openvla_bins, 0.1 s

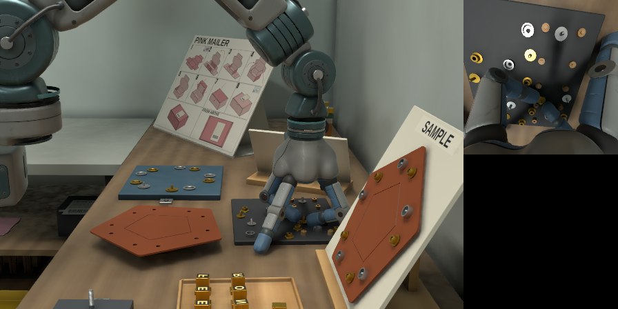R 117 126 947, 0 97 25, 80 15 -58, 13, tips 0 -16 127, 126 0 136, 0 16 128, -125 0 138. Base. Camera 358, 0 -97 -26

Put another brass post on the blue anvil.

128 128 128 128 128 128 6 128 130 128 127 128 129 128 126 128 128 128 128 128 128 128
